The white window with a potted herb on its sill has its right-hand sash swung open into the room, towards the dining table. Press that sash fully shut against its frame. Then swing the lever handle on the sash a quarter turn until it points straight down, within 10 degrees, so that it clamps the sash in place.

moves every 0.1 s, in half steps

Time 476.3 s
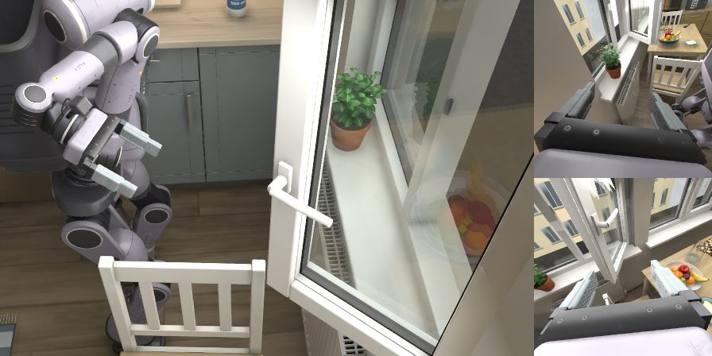C549 R454717439587541473473495404094e439706517 L493749659543537418410531468094e424784695

hold
R502500499498498499500
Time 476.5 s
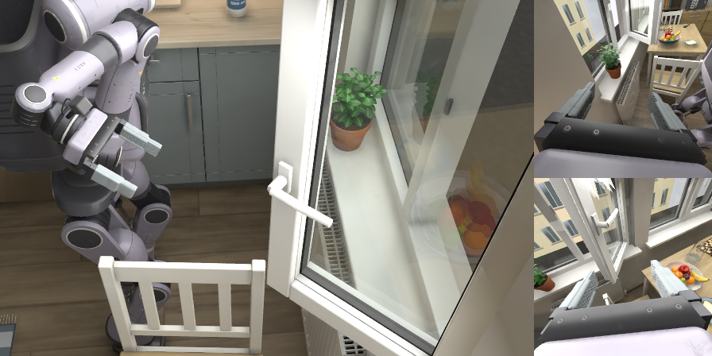C549 R454717439587541473473495404094e439706517 L493749659543537418410531468094e424784695

R509500496494496498500
R519502491487492496500
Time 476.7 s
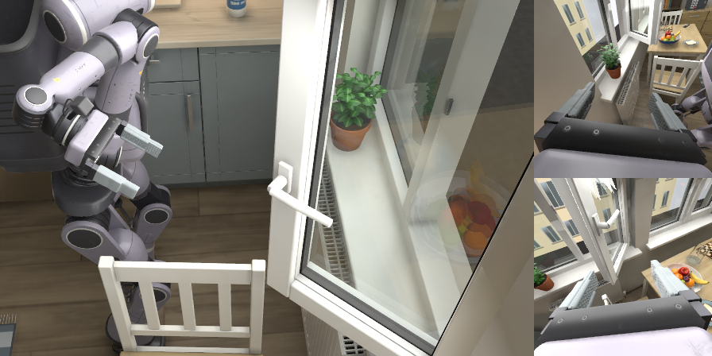C549 R455717439588540474474492404094e439706517 L493749659543537418410531468094e424784695

R528502487479490494500
R536502483475486493500
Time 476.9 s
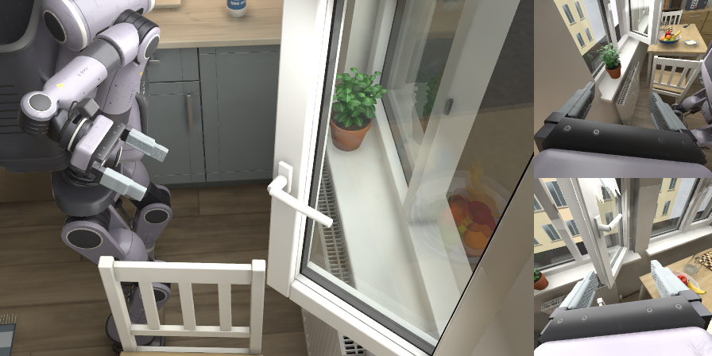C549 R458717437590536474478485404094e439706516 L493749659543537418410531468094e424784695

R543502481471482492500
R545502481470482489500
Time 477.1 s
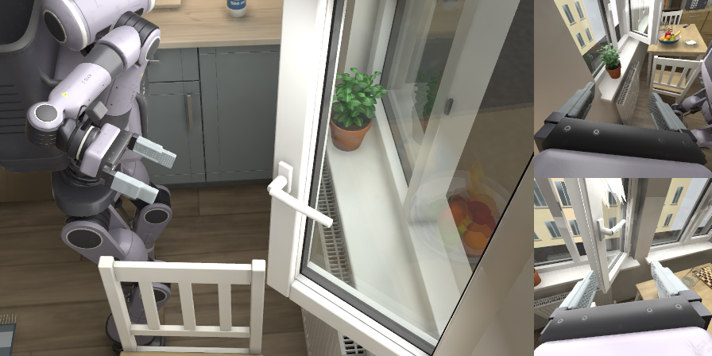C549 R463717435593530477484475404094e439705514 L493749659543537418410531468094e424784695

R543502481470482489500
R543502481469482491500
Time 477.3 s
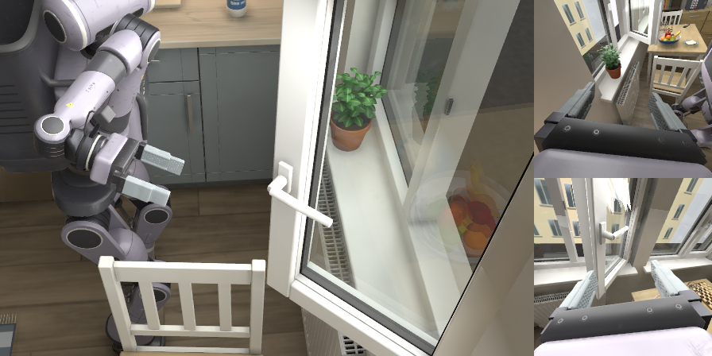C549 R467717433594526479488467406094e440705512 L493749659543537418410531468094e424784695

R543502481469482491500
R545502481470482489500
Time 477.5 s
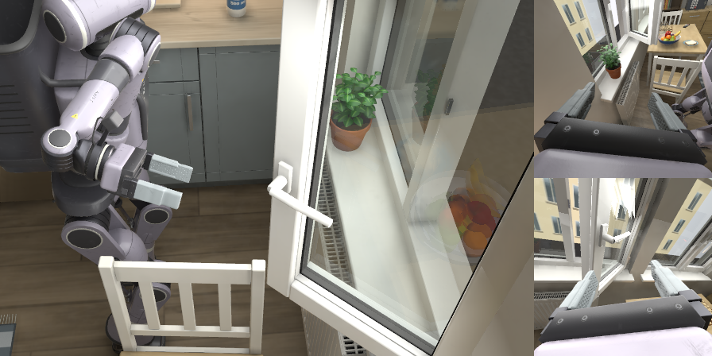C549 R472717431597519484494454411094e440705509 L493749659543537418410531468094e424784695

R544502483470482489500
R542504483470482489500
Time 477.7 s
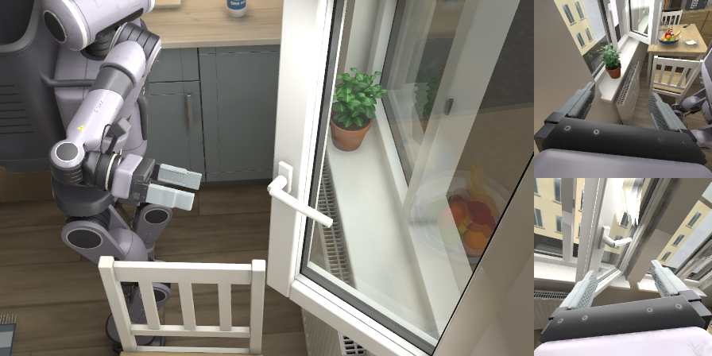C549 R477718429598514489498445417094e441705505 L493749659543537418410531468094e424784695

R542504483467482491472
R542504483467482491500
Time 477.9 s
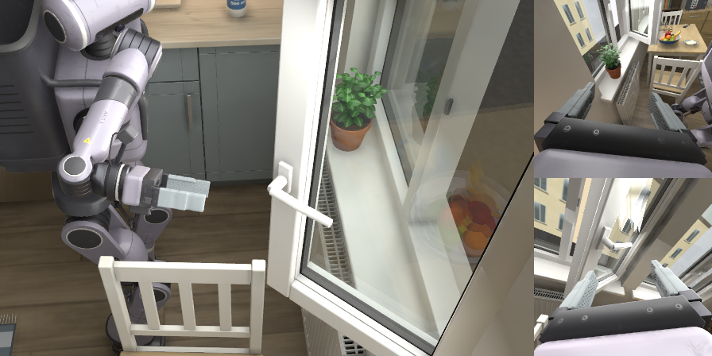C549 R481718427599511492501437422094e442705501 L493749659543537418410531468094e424784695

R544502485469482491500
R544504483469480491500
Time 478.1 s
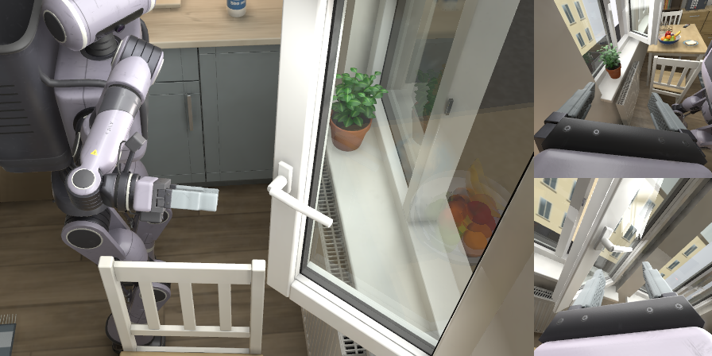C549 R486718425600506500504427432066e443706497 L493749659543537418410531468094e424784695

R544504483470480489500
R542504483470482489500
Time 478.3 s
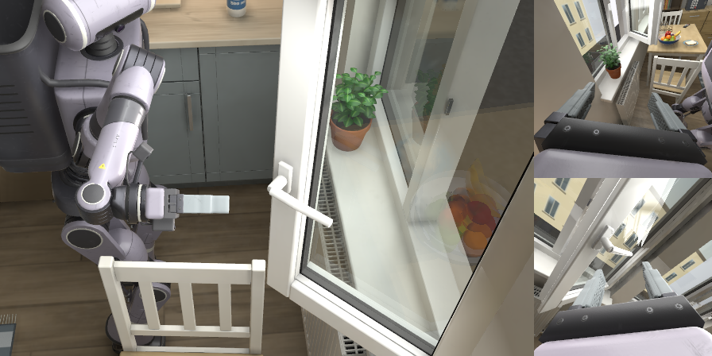C549 R491719424600503507506419441066e445707491 L493749659543537418410531468094e424784695

R542504485470482489500
R542504485469482491500
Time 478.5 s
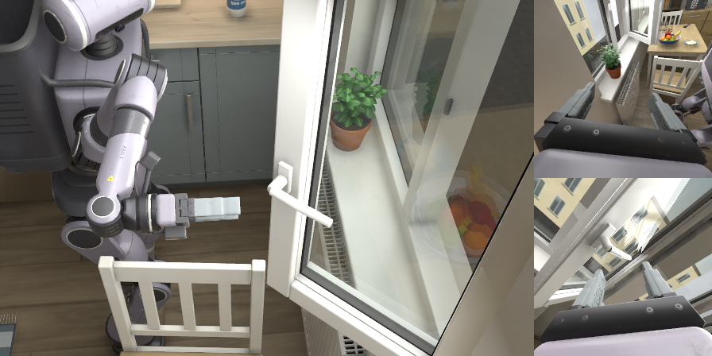C549 R496719422599500513507413451066e446709486 L493749659543537418410531468094e424784695

R542504485469482491500e507516454
R542504483468482489500
